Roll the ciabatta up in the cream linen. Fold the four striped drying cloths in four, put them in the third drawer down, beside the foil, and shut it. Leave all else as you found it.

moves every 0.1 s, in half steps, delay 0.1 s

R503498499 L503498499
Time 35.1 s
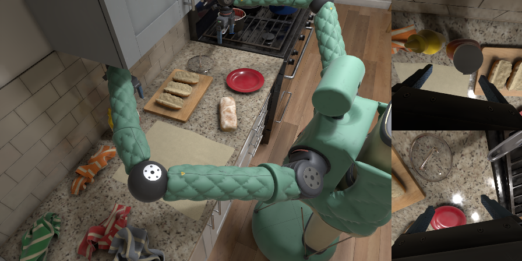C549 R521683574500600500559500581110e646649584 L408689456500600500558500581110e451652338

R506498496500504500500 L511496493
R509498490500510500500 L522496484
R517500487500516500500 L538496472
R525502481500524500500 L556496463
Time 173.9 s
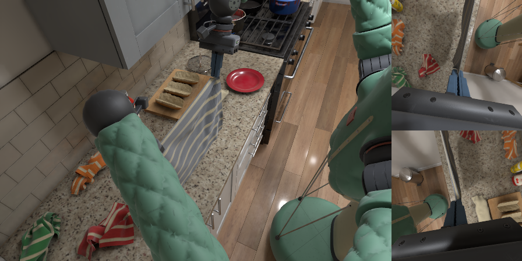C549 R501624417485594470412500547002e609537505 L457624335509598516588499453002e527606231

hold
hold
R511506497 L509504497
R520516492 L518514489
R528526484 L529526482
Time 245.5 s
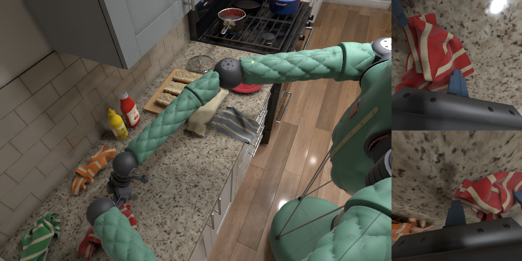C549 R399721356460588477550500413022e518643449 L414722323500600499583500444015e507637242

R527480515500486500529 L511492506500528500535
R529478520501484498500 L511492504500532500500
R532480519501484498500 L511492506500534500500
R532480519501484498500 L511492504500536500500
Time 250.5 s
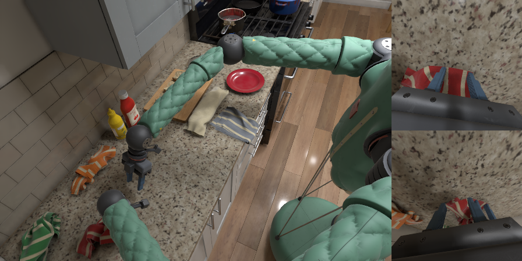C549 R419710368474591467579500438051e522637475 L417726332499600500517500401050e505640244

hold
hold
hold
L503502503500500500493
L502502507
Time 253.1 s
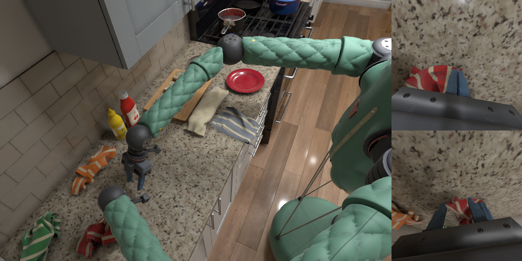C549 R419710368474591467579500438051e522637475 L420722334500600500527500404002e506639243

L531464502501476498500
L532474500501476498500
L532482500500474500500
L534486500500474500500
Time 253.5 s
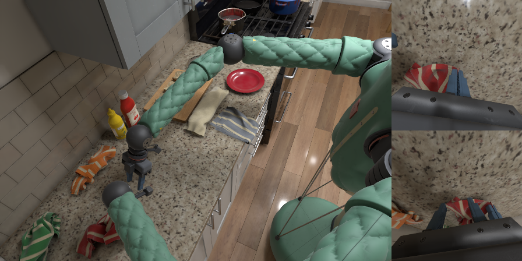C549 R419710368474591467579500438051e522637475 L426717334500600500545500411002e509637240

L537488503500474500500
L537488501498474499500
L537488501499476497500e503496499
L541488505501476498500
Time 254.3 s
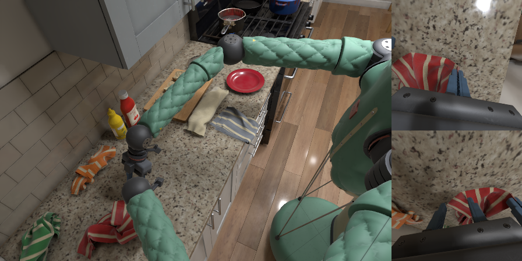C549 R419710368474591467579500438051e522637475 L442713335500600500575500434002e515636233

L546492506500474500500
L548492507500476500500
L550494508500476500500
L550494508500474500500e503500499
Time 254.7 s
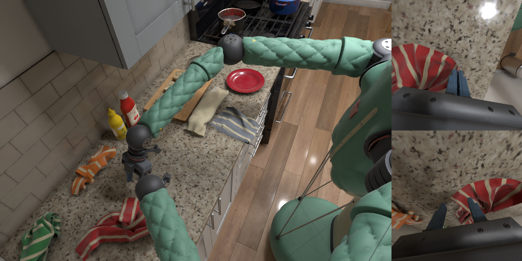C549 R419710368474591467579500438051e522637475 L452713336500600500587500450002e518637229

L550494508501474498500e503498499
L550496508501476498500
L548496509500478500500
L539494508500482500500
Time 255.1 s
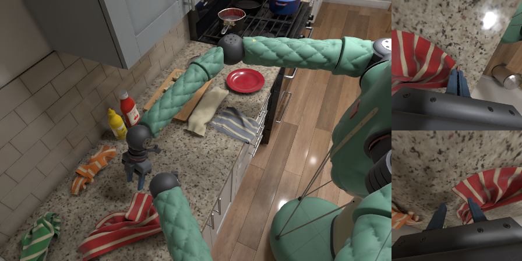C549 R419710368474591467579500438051e522637475 L463712337500600501594500467002e521637227

L528496505500488500500
L516498503500494500500
hold
hold
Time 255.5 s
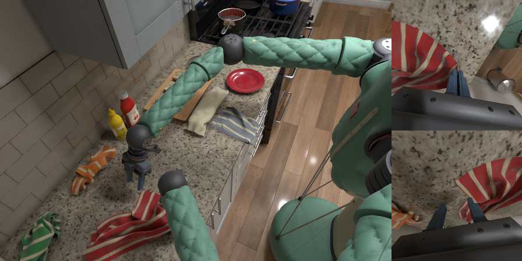C549 R419710368474591467579500438051e522637475 L466712338500600501596500472002e522637226

L504496501
L504496501
hold
R510498501502494501500 L504496501500498500500
R518502502504488499500
R527508502508482496500
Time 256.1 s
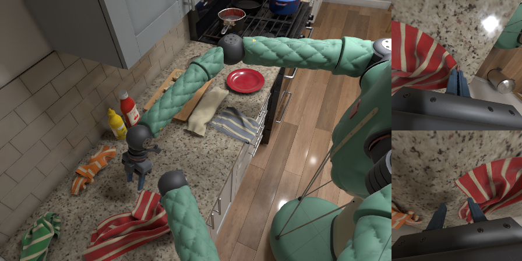C549 R420710368475591467581501441051e522637475 L466712338500600501596500473002e522637226

R533512502508478494500
R534514498510474495500
R532518500510470495500
R528520498510470495500
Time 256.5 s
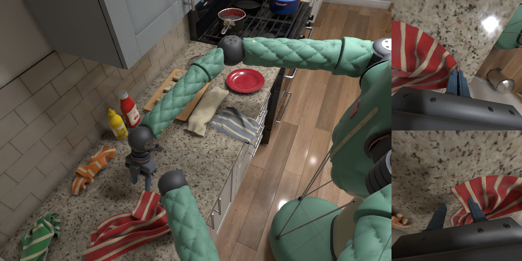C549 R427714367486594470591501459051e522639474 L466712338500600501596500473002e522637226

R521520498510472495500
R515522499509476497500
R511524499507484498500
R507524498
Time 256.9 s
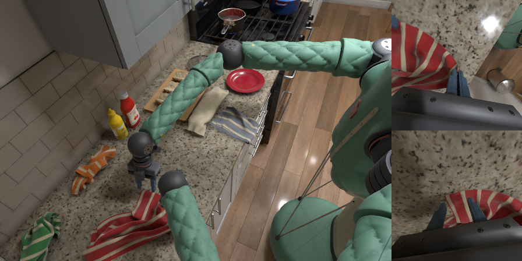C549 R430719367493596474597500474051e521642471 L466712338500600501596500473002e522637226

R501522496500498500500
R499516496
R501512496
hold
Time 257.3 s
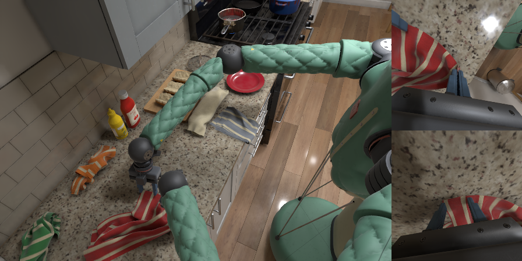C549 R429724366494596474597500476051e521645469 L466712338500600501596500473002e522637226

hold
hold
hold
hold
R502500501
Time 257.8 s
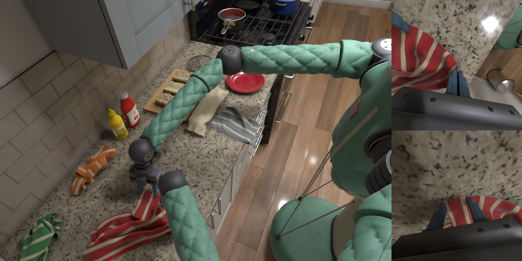C549 R429725366494596474597500476051e521645469 L466712338500600501596500473002e522637226

R502502501
R504502501
R504502501
hold
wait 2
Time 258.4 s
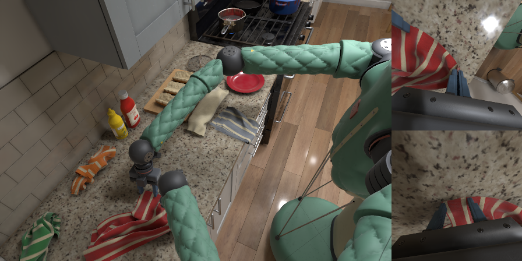C549 R429726366494596474597500476051e521646469 L466712338500600501596500473002e522637226

R504504501
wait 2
R506502500502500501493
R511502499
R513502498500500500493
R515502499500500500493
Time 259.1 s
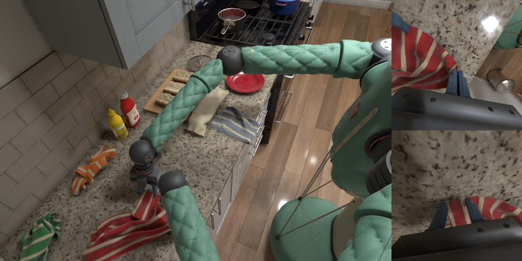C549 R430726365494597475597500476043e521645469 L466712338500600501596500473002e522637226

R515502499
R513502498500500500493
R511502497
R508502501500500500493
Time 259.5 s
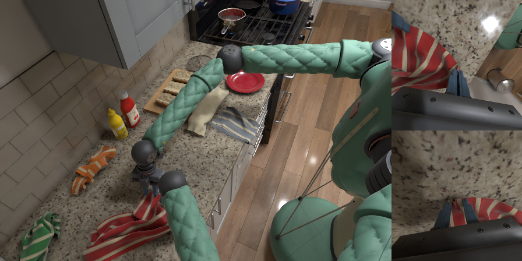C549 R432726365494597475597500476029e521645470 L466712338500600501596500473002e522637226

hold
R504502501500500500493
hold
R502502501500500500494
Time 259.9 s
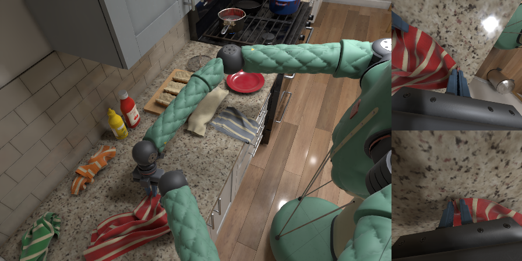C549 R433726365494597475597500476016e521645470 L466712338500600501596500473002e522637226

hold
R504502501500500500497
hold
R504502501498500499497
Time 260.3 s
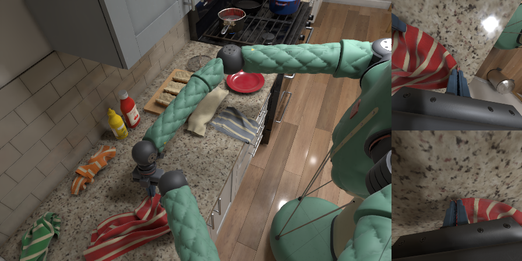C549 R433726365494597475597500476005e521645470 L466712338500600501596500473002e522637226

hold
hold
hold
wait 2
R506492506502504501500 L501490503500504500500
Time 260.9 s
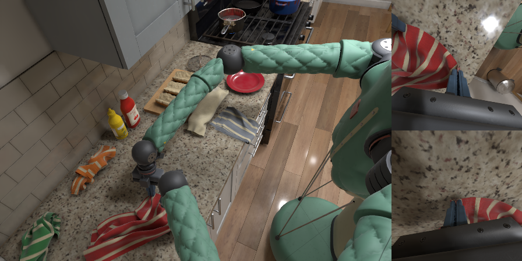C549 R433726365494597474597500476003e521645470 L466712338500600501596500473002e522637226

R509478511502510501500 L501482504499506502500
R513458517504516499500 L502470507499510502500
R515442524506520500500 L504462508499514502500
R517432526506522500500 L503456509501516504500
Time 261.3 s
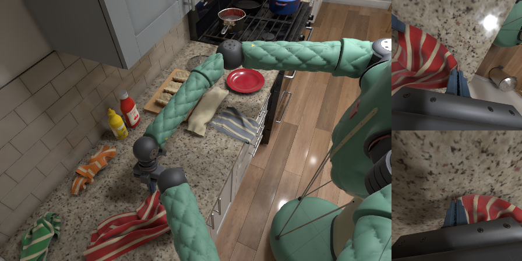C549 R434718368491597478594501466003e522638474 L466707339500600501594501465002e522636226

R519434527507524498500 L503454509501516504500
R521434528507524498500 L501454509501516503500e494484506
R521436528507524498500 L501454509501516503500
R521436528507524498500 L503452509501516503500
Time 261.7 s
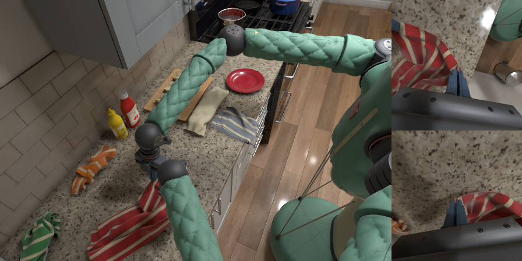C549 R438704374489598485586502449003e524626479 L466698341497600502589504454002e522632226

R521436528507524498500e506454502 L503452509501518504500
R521438526504526499500 L505452510499520504500
R524436524503526499500 L507450511499522504500
R525438527500528500500 L507448511499524504500
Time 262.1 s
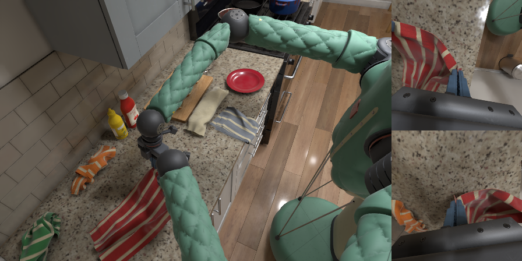C549 R443691379488599491575503434003e527614483 L466687342495600502580506441002e522629226

R525438527500528500500 L507446511501524504500
R527436526500528500500 L507446511501526504500
R530438524500528500500 L507444511499526504500
R531440522500528500500 L506444513499526504500
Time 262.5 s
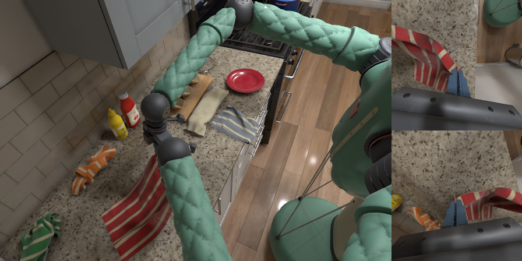C549 R448678385486599494559503419003e532604489 L467676344492600504568508427002e522627227

R531440522500528500500 L506444513498526506500
R533438523500528500500e516464509 L508444513500526506500
R533440521500528500500e517464507 L508446513499526504500
R533442521499528502500e517464507 L506444513499526504500
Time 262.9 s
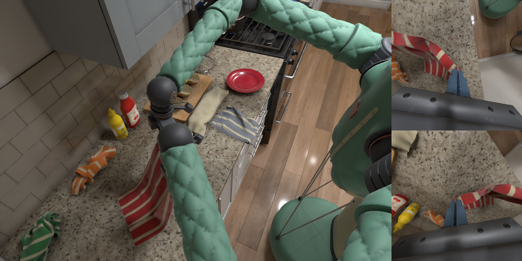C549 R454666389484599497541504409003e537594494 L468665347489599505551510415002e521624228

R534444519499528502500e515468505 L506446513499526504500
R534444517500528500500e516468503 L507446511499526504500
R534446517498528499500 L507446511499526504500
R537446516497528501500 L506448513499526504500
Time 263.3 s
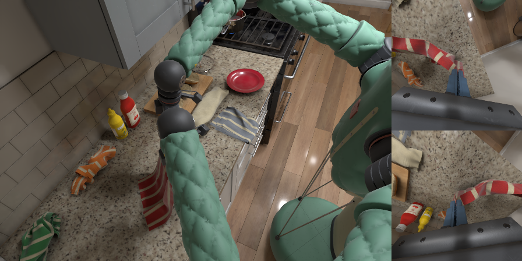C549 R461654393483599499520503402003e543584497 L469653349488599506533510406002e520620230

R537448514499528502500 L506452513498526506500e489484515
R540448513499528502500 L506450513496526505500e489480515
R541450511499528502500 L507450511496526505500e489482515
R543452510500528500500 L505450512496526505500
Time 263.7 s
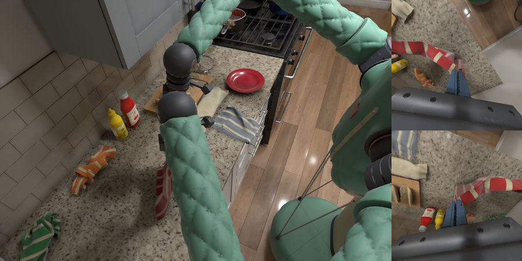C549 R469643396481598502499502400003e549575500 L470643351485599507514509401002e519616232

R543450510500528500500 L503450511498526506500
R546452508499528502500 L503454511497528503500
R548452507499528502500 L504452514497528503500
R549454505499528502500 L504452514496526505500
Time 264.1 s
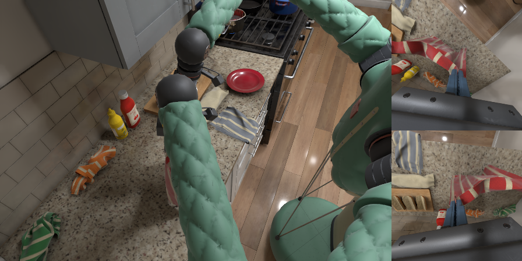C549 R479633397481598506478502402003e556566501 L470633354484598508493507400002e517613234

R549454503499528502500 L504452514498526506500
R549456503499526502500e522468490 L505456512498526506500e491484514
R547458503499526502500e522468490 L503460511496524505500
R537468501499520502500e513480492 L503466509497518503500
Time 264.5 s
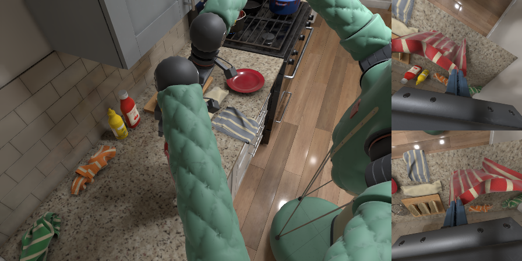C549 R490624397481598510457501410003e563557501 L470623356482598509472504404003e516609237

R527478500498514499500e504490493 L502476507499512502500
R514490502e496502494 L501488504
R506496502500502500500e489508494 L501494503500502500500
hold
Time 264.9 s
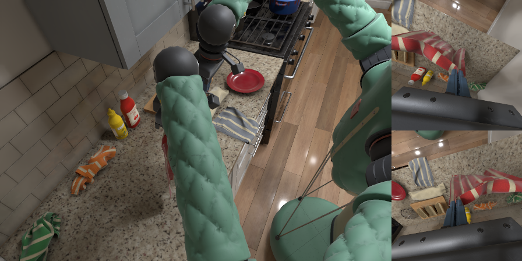C549 R492622397482598510453500412003e566555501 L470621357482598510469504405003e515608238

hold
hold
hold
L508496502
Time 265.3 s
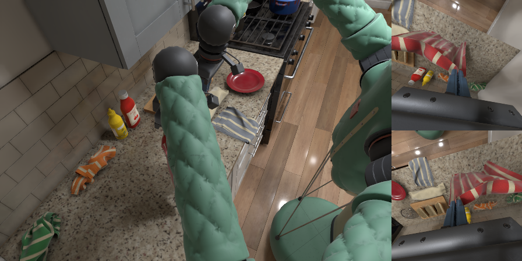C549 R492622397482598510453500412003e566555501 L470621357482598510469504405003e515608238

R503496503
hold
hold
hold
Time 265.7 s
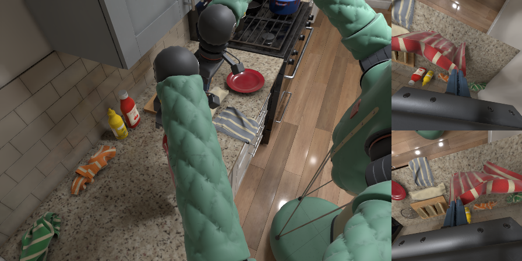C549 R492622397482598510453500412003e566555501 L470621357482598510469504405003e515608238

hold
hold
hold
hold
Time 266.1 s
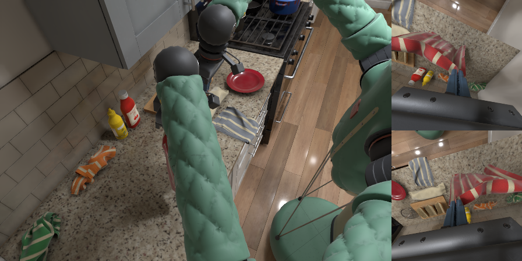C549 R492622397482598510453500412003e566555501 L470621357482598510469504405003e515608238

hold
hold
hold
hold
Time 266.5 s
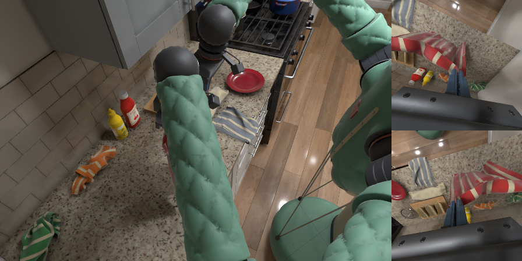C549 R492622397482598510453500412003e566555501 L470621357482598510469504405003e515608238

hold
hold
hold
hold
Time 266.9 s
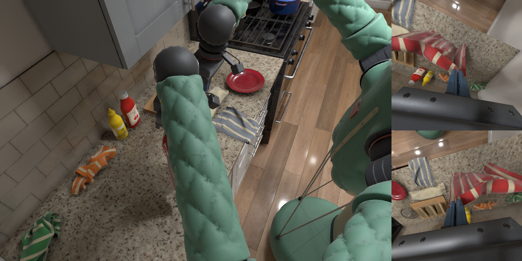C549 R492622397482598510453500412003e566555501 L470621357482598510469504405003e515608238

hold
hold
hold
hold
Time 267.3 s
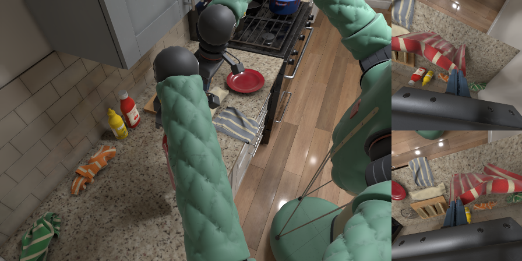C549 R492622397482598510453500412003e566555501 L470621357482598510469504405003e515608238

hold
hold
hold
hold
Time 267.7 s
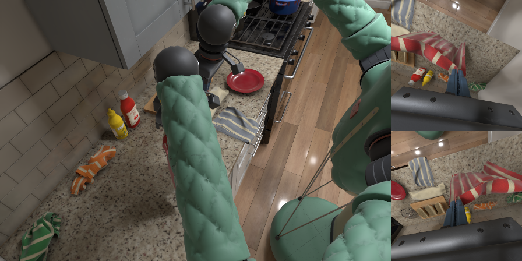C549 R492622397482598510453500412003e566555501 L470621357482598510469504405003e515608238

hold
hold
hold
hold
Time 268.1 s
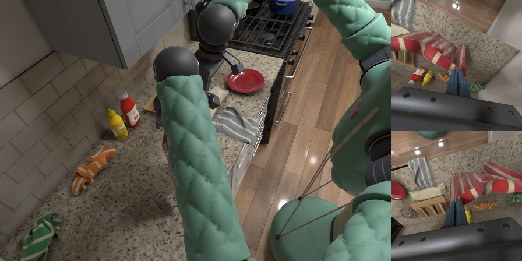C549 R492622397482598510453500412003e566555501 L470621357482598510469504405003e515608238

hold
hold
hold
hold
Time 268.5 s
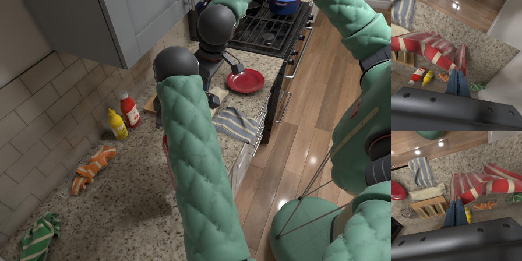C549 R492622397482598510453500412003e566555501 L470621357482598510469504405003e515608238

hold
hold
hold
hold
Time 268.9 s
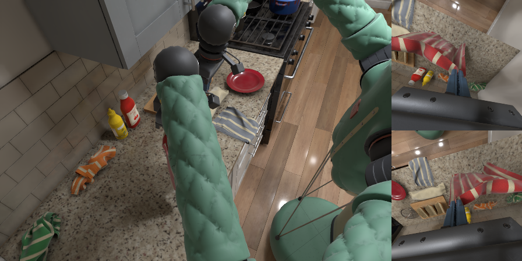C549 R492622397482598510453500412003e566555501 L470621357482598510469504405003e515608238

hold
hold
hold
hold
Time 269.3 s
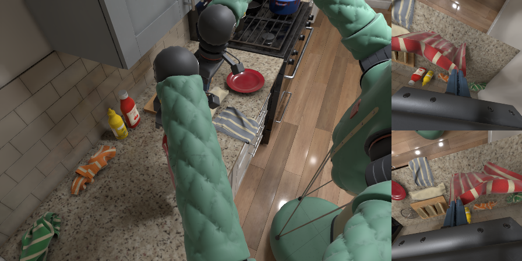C549 R492622397482598510453500412003e566555501 L470621357482598510469504405003e515608238

R505498504
R506496506 L501496498
R507496511 L500496494
R508496513 L499498489
R511496512 L497498489
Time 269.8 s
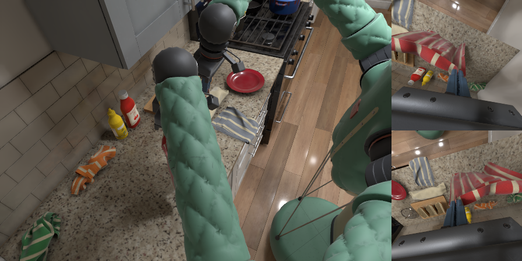C549 R493622399482598510453500412003e567555503 L469621355482598510469504405003e516608237

R509494511 L497496491
R507496511 L498496493
R506496508 L499496496
hold
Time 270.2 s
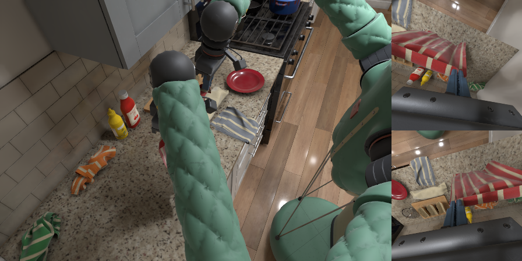C549 R493621401481598510454500411003e568555504 L468621354482598510469504405003e516609236

L503496499497500501500
hold
hold
hold
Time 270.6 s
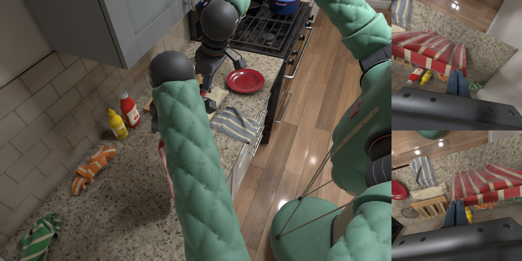C549 R493621401481598510454500411003e568555504 L468621353482598510468504405003e516609236

hold
hold
hold
hold
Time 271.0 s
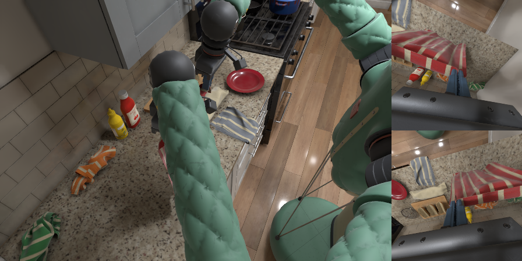C549 R493621401481598510454500411003e568555504 L468621353482598510468504405003e516609236

hold
hold
hold
hold
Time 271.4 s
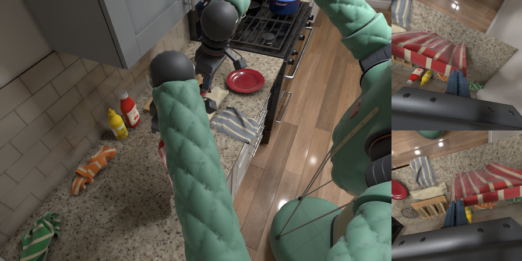C549 R493621401481598510454500411003e568555504 L468621353482598510468504405003e516609236

hold
hold
hold
hold
